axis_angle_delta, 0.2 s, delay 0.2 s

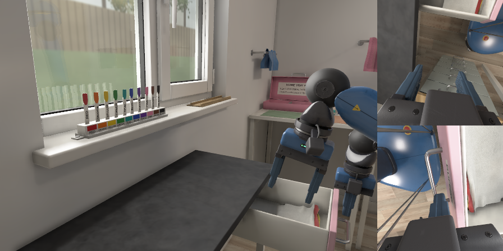R 203 -84 737, 7 -1 -100, 100 0 7, 0. L 329 204 902, 21 0 -98, -98 1 -21, 68. Base. Camera 260 771 1163, 48 -84 -23, -87 -50 0

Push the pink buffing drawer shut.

right position: -0.1 0.0 -0.2; rotation: 0.99 -0.07 -0.15 0.1; gripper: 0.0
left position: 0.0 0.1 0.1; rotation: 0.50 -0.86 0.00 0.5; gripper: 7.1
base: 0.0 0.0 0.0
